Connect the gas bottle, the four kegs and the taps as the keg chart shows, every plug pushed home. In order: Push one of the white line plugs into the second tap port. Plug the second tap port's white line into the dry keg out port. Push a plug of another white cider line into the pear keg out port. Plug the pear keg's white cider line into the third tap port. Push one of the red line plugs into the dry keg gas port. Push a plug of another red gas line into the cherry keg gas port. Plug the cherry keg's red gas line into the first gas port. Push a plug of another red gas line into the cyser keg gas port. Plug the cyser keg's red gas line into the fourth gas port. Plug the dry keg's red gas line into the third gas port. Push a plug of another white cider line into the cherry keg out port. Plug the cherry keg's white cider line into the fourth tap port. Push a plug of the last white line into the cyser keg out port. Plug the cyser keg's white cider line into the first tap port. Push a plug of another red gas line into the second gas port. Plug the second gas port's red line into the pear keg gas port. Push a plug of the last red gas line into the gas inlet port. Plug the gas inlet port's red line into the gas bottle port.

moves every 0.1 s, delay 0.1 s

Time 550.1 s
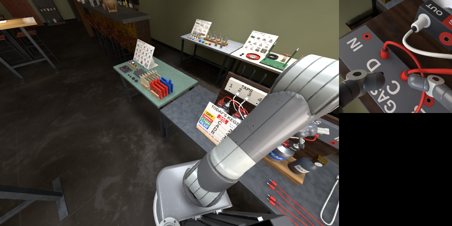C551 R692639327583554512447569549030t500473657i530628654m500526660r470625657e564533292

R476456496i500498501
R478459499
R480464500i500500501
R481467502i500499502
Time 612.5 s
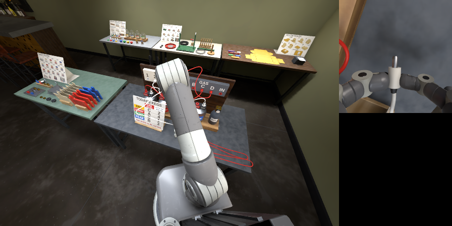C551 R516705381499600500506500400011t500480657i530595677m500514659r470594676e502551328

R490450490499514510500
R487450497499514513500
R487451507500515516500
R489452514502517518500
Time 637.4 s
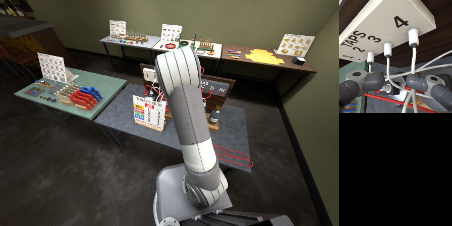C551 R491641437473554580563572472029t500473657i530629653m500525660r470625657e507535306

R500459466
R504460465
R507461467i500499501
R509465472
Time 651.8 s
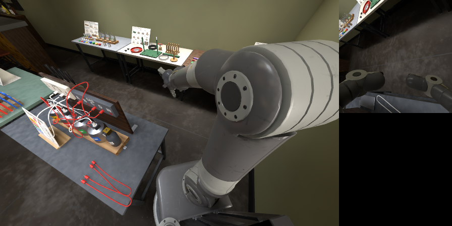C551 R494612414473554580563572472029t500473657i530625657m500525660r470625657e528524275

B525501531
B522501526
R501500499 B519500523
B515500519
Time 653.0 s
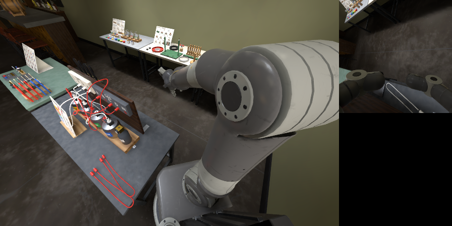C551 R494612413473554580564572473029t500473657i530625657m500525660r470625657e529524275

R476514492505484493500
R462529498506478489500
R458538504507475486500
R460541506507473484500
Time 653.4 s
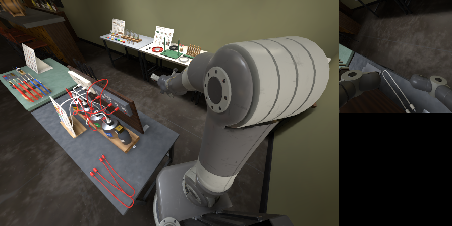C551 R481620411459553575577563497042t500467657i530625657m500532660r470625657e525524280

R467543506507472483500
R472544507507471484500t500500501
R477546507506471484500
R481547506505471484500
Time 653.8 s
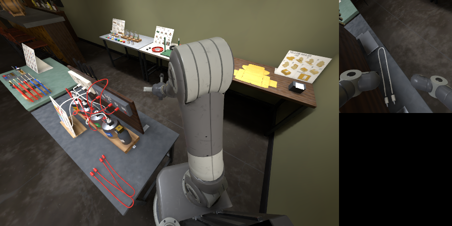C551 R467639414445558560583540538043t500466658i530625657m500532660r470625657e512530298

R485546504505470485500
R488546504505470486500
R490546503505470487500
R490546502504469488500
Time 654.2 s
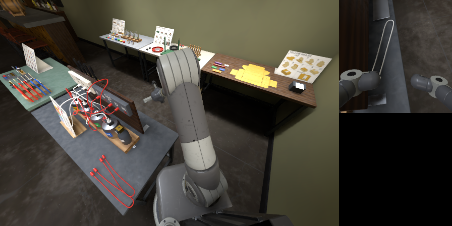C551 R459663415436569534560516579043t500466658i530625657m500532660r470625657e503545321

R489545500504469488500
R488544499504469489500e485536531
R484541496504469490500
R480539494503469491500
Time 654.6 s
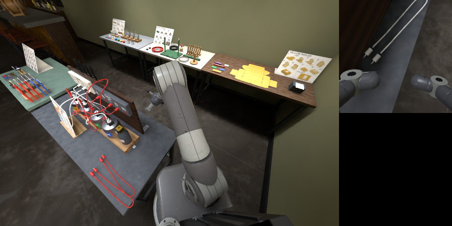C551 R454680414438578511523505597043t500466658i530625657m500532660r470625657e499558333

R474537491502468492500
R469535488502468493500
R462532484502468494500
R459530482502469495500
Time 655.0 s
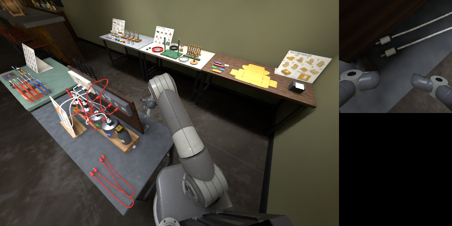C551 R442697409449584485474501596043t500466658i530625657m500532660r470625657e492575342

R463528483503475498500
R471526486504482501500
R484519492504489502500e490517500
R494513496503495502500
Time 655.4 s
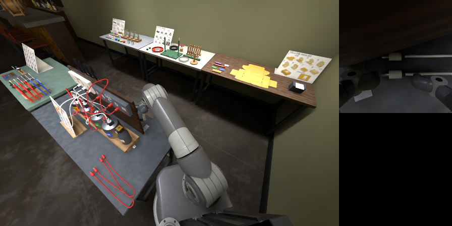C551 R427710402459587472441498580043t500466658i530625657m500532660r470625657e482593345

R498507499
hold
hold
hold
hold
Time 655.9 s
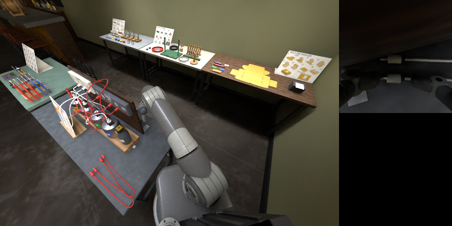C551 R427711402458587473440496580043t500466658i530625657m500532660r470625657e482593345

R501506500
R501512500
R500515500
R500514500
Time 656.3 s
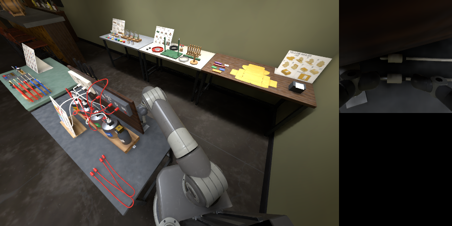C551 R427715402458587473440496580043t500466658i530625657m500532660r470625657e482595346

R500514500
R500513500
R500513500
R500511500500500500500
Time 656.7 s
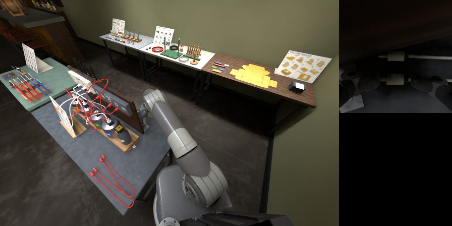C551 R427721402458586472440496580043t500466658i530625657m500532660r470625657e482600347

R500509499
R500505500
R500503500
hold
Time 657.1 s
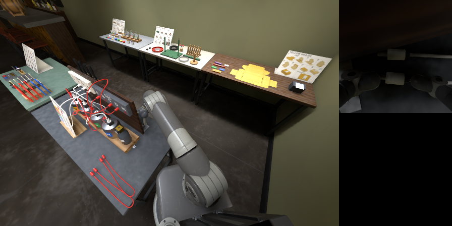C551 R427724402458586472440496580042t500466658i530625657m500532660r470625657e482603348

Rt500504500m500496500
Rt500505500m500495500
hold
Rt500504500m500495500
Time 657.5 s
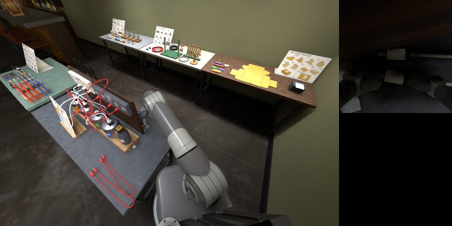C551 R427724402458586472440496580037t500470657i530625657m500530660r470625657e482603348

Rm500495500
Rt500502500m500495500
Rt500498500m500495500
Rt500500499m500497498
Rt500506497i500497503m500489495r500497502
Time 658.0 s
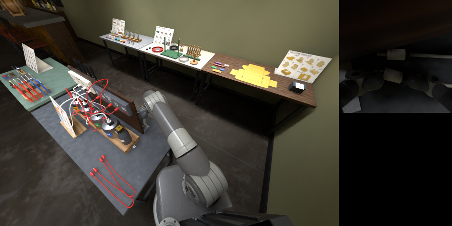C551 R427724402458587473440496580033t500471658i530625657m500527661r470625657e482603348

Rt500512495i500494505m500481491r500494505
Rt500515494i500491508m500478489r500493506
Rr500492506
Rt500516493i500492506m500477488r500492506
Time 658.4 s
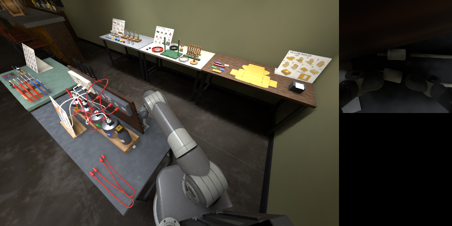C551 R427724402458587472440496580029t500472658i530618663m500524659r470620661e482603348

Ri500492506r500492506
Ri500492506r500492506
Ri500493505
R500502499i500497502r500492506
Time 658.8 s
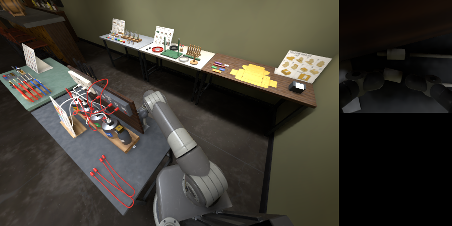C551 R427724402458587473440496580029t500472658i530611668m500524660r470617664e482603348

hold
hold
hold
hold
R500500499
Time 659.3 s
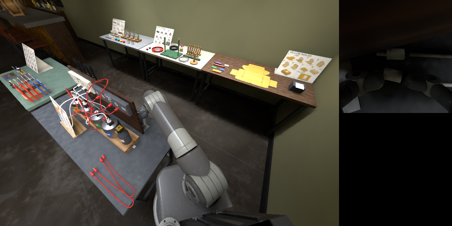C551 R427724402458587474440495580029t500472658i530605672m500524660r470616665e482602348

R500496499
R500490499r500492505
R500484499r500493505
R500479500r500494504
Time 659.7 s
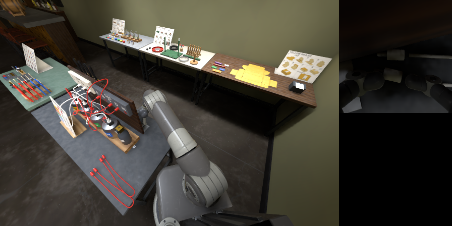C551 R427721402458587473440496580029t500472659i530605672m500524660r470608670e482599347

R500476500
R501478500r500499500
R500482500
R500491500r500499500
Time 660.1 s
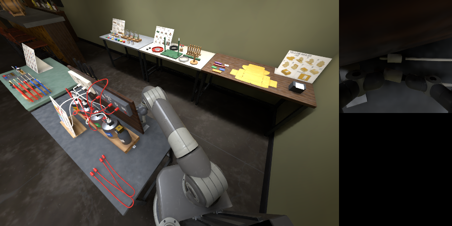C551 R427712402458587473440496580029t500472659i530605672m500524660r470604672e482594346

R500497500r500496502
Rr500494503
hold
Rr500496502
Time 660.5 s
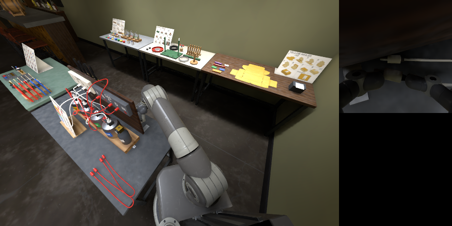C551 R427710402458587472440496580029t500472659i530605672m500524660r470602673e483592345

R503502499r500496502
R506504498e498499498
R510506496t500516492m500476487r500497501e500498499
R514508495
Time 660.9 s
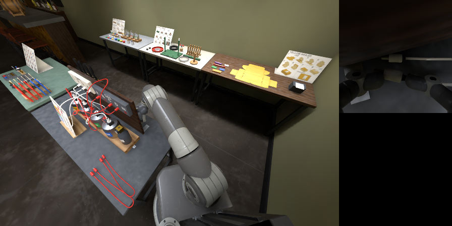C551 R428711402458587472440496580029t500472659i530605672m500524660r470597676e482592345

R520511495
R523513493
R527513491
R529511488
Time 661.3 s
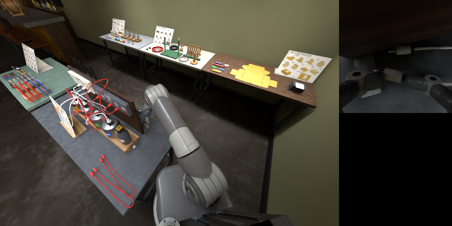C551 R436715399458587472440496580029t500472659i530605672m500524660r470595676e485591346

R532506484
R534502481
R534500480
R535500479e512482498
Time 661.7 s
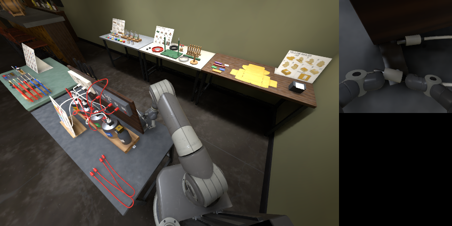C551 R450719392458586473440496580029t500472659i530605672m500524660r470595676e492584347

R533500477
R531500475
R529500475
R527499476
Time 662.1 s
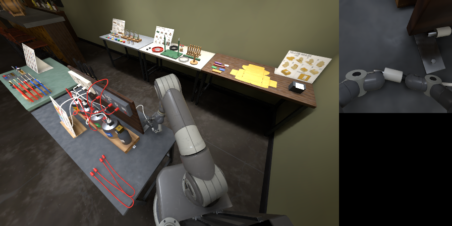C551 R466719380458586473440496580029t500472659i530605672m500524660r470595676e500575346

R524499478
R522500481
R519500483
R515500486
